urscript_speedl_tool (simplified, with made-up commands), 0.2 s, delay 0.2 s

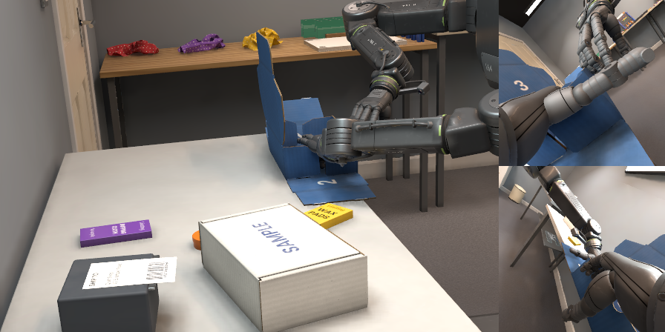R 239 420 1508, -19 94 -29, -50 -35 -79, 70, tips 12 -1 105, 18 81 106, 3 82 105, -11 82 102, -23 86 87. L 133 462 1463, -6 88 48, 20 48 -86, 39, tips 102 -1 26, 18 -52 106, 6 -52 104, -15 -122 82, -32 -104 71. Base. Camera 1270, -2 29 96, 100 7 0

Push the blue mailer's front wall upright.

right: speedl(in_tool([0.000, 0.000, 0.000, 0.00, 0.00, 0.00]), a=5)
right: rq_move(138)
right: set_thumb([-0.012, -0.203, 0.035])
right: set_index([0.004, 0.082, -0.008])
right: set_middle([0.000, 0.027, 0.000])
right: set_ring([0.001, -0.007, 0.000])
right: set_little([0.000, 0.000, 0.000])
left: speedl(in_tool([-0.002, 0.000, 0.001, 0.01, -0.03, 0.05]), a=5)
left: rq_move(136)
left: set_thumb([0.000, 0.000, 0.000])
left: set_index([0.000, 0.000, 0.000])
left: set_middle([-0.010, -0.003, 0.005])
left: set_ring([0.000, 0.000, 0.000])
left: set_little([0.000, 0.000, 0.000])
set_base([0.000, 0.000, 0.00])
